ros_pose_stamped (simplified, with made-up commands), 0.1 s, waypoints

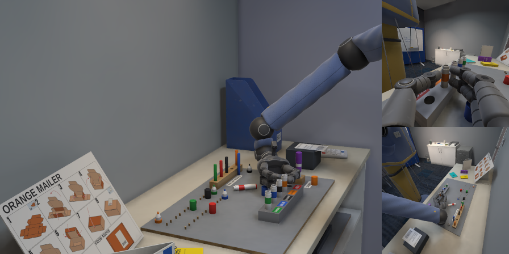R 580 -362 72, -25 97 -4, 97 25 -1, 16, tips 0 -20 176, 15 19 178, -15 18 178. Base. Camera 586 1161 603, 18 -96 -23, -98 -18 -3
pose: {position: {x: 0.5801, y: -0.3620, z: 0.0720}, orientation: {x: -0.446, y: -0.568, z: -0.421, w: 0.548}}
gripper: {position: 0.0159}
thumb: {thumb_x: 0.0000, thumb_y: -0.0198, thumb_z: 0.1765}
index: {index_x: 0.0152, index_y: 0.0188, index_z: 0.1782}
middle: {middle_x: -0.0152, middle_y: 0.0184, middle_z: 0.1780}
base: {forward: 0.0000, left: 0.0000, turn_left: 0.000}

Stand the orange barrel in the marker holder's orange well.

pose: {position: {x: 0.5802, y: -0.3620, z: 0.0719}, orientation: {x: -0.443, y: -0.569, z: -0.423, w: 0.549}}
gripper: {position: 0.0246}
thumb: {thumb_x: 0.0000, thumb_y: -0.0248, thumb_z: 0.1765}
index: {index_x: 0.0152, index_y: 0.0243, index_z: 0.1782}
middle: {middle_x: -0.0152, middle_y: 0.0240, middle_z: 0.1780}
base: {forward: 0.0003, left: -0.0005, turn_left: 0.000}
